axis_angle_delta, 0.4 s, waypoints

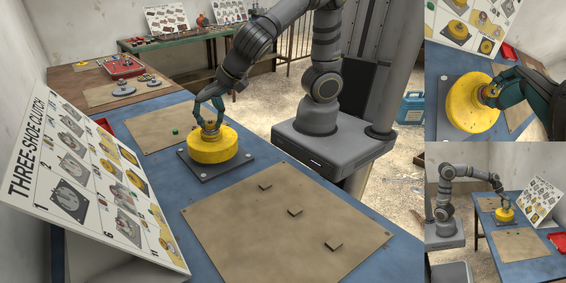R 473 3 105, -1 2 -100, 67 -74 -2, 25, tips 13 21 104, 20 58 106, 5 58 105. Base. Camera 731 495 405, -39 -75 -54, -86 51 -8

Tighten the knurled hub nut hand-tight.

position: 0.1 -0.2 0.0; rotation: -0.02 0.00 -1.00 55.3; gripper: 1.0; thumb: 0.2 1.5 -0.4; index: -0.2 -1.0 -0.2; middle: 0.0 -0.8 -0.2
base: 0.0 0.0 0.0
